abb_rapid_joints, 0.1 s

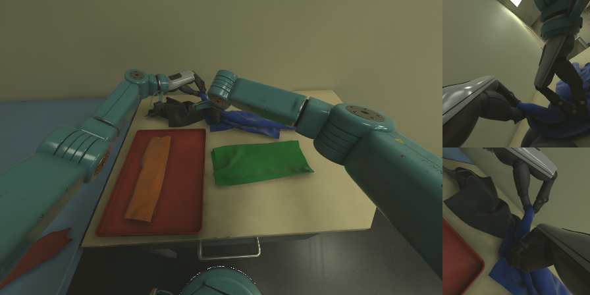R joints 90 4 -83 66 45 -69 59, 660 23 816, -1 1 -100, 99 13 -1, 0, tips 13 45 124, 22 48 125, 4 48 125. L joints 77 11 -33 35 104 -56 -72, 741 73 878, 25 -57 -78, -43 66 -62, 0, tips 14 -43 125, 22 -49 125, 5 -51 127. Torso joints 192. Base. Head 0 52. Camera 195 0 1238, 62 0 -78, 0 -100 0
T_ROB_R: MoveAbsJ [89.8,4.3,-82.6,65.7,44.6,-68.8,59.2], vmax, fine, tool0;
T_ROB_R: g_MoveTo 0.0;
T_ROB_R: Set_thumb [13.2,44.7,123.8];
T_ROB_R: Set_index [22.1,47.6,124.5];
T_ROB_R: Set_middle [4.0,48.0,125.0];
T_ROB_L: MoveAbsJ [77.2,11.2,-33.0,34.7,104.4,-55.8,-71.9], vmax, fine, tool0;
T_ROB_L: g_MoveTo 0.0;
T_ROB_L: Set_thumb [13.5,-43.1,125.3];
T_ROB_L: Set_index [22.4,-49.2,125.3];
T_ROB_L: Set_middle [5.4,-50.5,127.2];
Set_torso [191.9];
Set_base [0.0,0.0,0.0];
Set_head [0.0,51.5];

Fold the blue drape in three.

T_ROB_R: MoveAbsJ [90.3,6.5,-82.7,70.4,42.6,-69.1,60.4], vmax, fine, tool0;
T_ROB_R: Set_thumb [18.5,69.7,112.0];
T_ROB_R: Set_index [18.9,33.0,116.8];
T_ROB_R: Set_middle [5.0,39.7,120.0];
T_ROB_L: MoveAbsJ [75.9,13.0,-33.8,40.5,103.0,-54.0,-67.0], vmax, fine, tool0;
T_ROB_L: Set_thumb [18.5,-72.9,111.8];
T_ROB_L: Set_index [18.7,-31.6,116.8];
T_ROB_L: Set_middle [5.3,-37.1,119.7];
Set_base [0.0,-0.2,0.0];
